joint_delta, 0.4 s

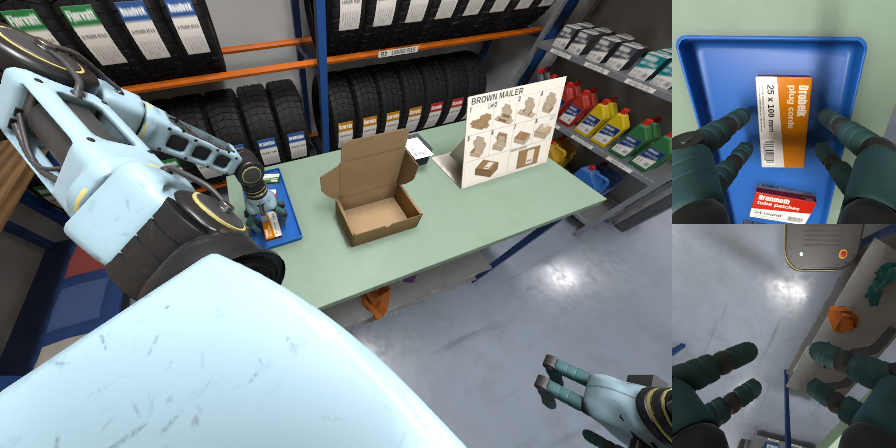R joints 41 67 -48 136 75 -99 -30, 341 -227 1029, 1 1 -100, -1 100 1, 39, tips 19 -28 112, 19 27 112, -19 27 112, -19 -28 112. L joints 23 114 -73 118 90 -39 -15, 240 497 912, 0 0 -100, -92 40 0, 61, tips 19 39 132, 19 -38 131, -19 -39 131, -19 39 131. Torso joints 800. Base. Head 46 55. Camera 103 53 1490, 40 41 -82, 72 -70 0

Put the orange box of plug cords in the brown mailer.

R501499499499500499501500t500500500i500500500m500501500r500499500 L489474493484473515519501t500500500i500500500m500500500r500500500 B500500500
